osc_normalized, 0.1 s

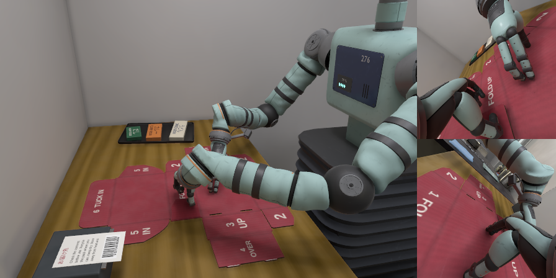R 448 -29 13, 2 2 -100, 47 88 3, 81, tips 13 -8 104, 18 86 105, 4 87 105. L 557 30 11, 5 -13 -99, -34 93 -14, 25, tips 15 -14 90, 13 -66 91, 5 -36 62. Base. Camera 620 701 481, -18 -90 -40, -98 19 0

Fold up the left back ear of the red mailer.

[-0.003, 0.000, 0.001, 0.000, 0.000, 0.000, -0.66, 0.003, 0.006, -0.001, 0.000, 0.000, 0.000, 0.000, 0.000, 0.000, -0.003, 0.006, 0.018, 0.000, 0.000, 0.000, 0.37, 0.000, 0.000, 0.000, 0.000, 0.000, 0.000, 0.000, 0.000, 0.000, 0.000, 0.000, 0.000]
